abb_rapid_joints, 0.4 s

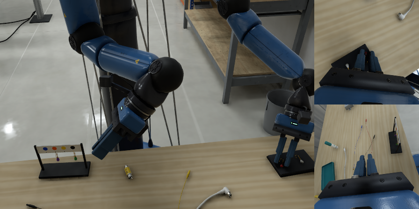R joints -8 3 97 -48 -109 -66, 423 -326 174, -12 -72 -68, -89 39 -24, 10. L joints 2 25 46 34 -61 100, 606 123 29, 24 -49 -84, -90 -44 0, 16. Torso joints 806. Base. Camera 896 -486 644, -67 45 -59, 56 83 -1
T_ROB_R: MoveAbsJ [-7.6,2.7,97.0,-47.5,-109.3,-65.7], vmax, fine, tool0;
T_ROB_R: g_MoveTo 10.2;
T_ROB_L: MoveAbsJ [1.8,24.7,46.2,34.3,-60.9,99.8], vmax, fine, tool0;
T_ROB_L: g_MoveTo 16.0;
Set_torso [805.9];
Set_base [0.0,0.0,0.0];

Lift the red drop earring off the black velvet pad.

T_ROB_L: MoveAbsJ [1.9,24.5,46.3,34.3,-61.0,99.8], vmax, fine, tool0;
T_ROB_L: g_MoveTo 9.9;
